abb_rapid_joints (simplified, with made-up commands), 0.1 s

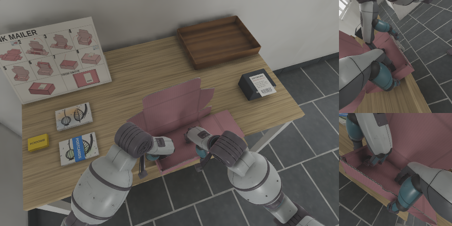R joints 42 16 -25 130 9 -104 24, 579 -78 826, -6 -2 -100, 99 14 -7, 79, tips 21 7 153, 30 109 155, 6 105 155. L joints 64 34 -41 117 61 -91 -32, 602 83 831, 10 23 -97, -8 97 22, 3, tips 21 -43 153, 30 -66 152, 6 -66 151. Torso joints 421. Base. Camera 329 132 1658, 47 -17 -87, -33 -94 1
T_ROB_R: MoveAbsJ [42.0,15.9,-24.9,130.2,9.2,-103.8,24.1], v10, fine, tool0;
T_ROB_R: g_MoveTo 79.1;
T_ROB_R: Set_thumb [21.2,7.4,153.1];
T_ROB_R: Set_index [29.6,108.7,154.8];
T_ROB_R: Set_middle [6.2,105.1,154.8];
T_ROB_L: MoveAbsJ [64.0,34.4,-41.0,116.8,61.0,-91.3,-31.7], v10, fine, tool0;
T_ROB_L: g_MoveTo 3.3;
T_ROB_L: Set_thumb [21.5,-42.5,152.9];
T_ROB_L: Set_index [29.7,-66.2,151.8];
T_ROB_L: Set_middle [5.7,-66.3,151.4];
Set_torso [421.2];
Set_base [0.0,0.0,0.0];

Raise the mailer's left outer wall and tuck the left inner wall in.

T_ROB_R: MoveAbsJ [43.8,15.0,-24.5,129.6,10.6,-108.3,24.1], v80, fine, tool0;
T_ROB_R: g_MoveTo 74.2;
T_ROB_R: Set_thumb [21.4,8.0,153.1];
T_ROB_R: Set_index [28.6,105.3,155.1];
T_ROB_R: Set_middle [5.2,100.9,154.7];
T_ROB_L: MoveAbsJ [60.6,35.9,-37.6,116.7,65.4,-86.1,-35.4], v150, fine, tool0;
T_ROB_L: g_MoveTo 0.0;
T_ROB_L: Set_thumb [25.3,-76.2,138.9];
T_ROB_L: Set_index [29.2,-52.5,146.2];
T_ROB_L: Set_middle [6.1,-61.5,149.5];
Set_base [0.1,0.0,0.0];
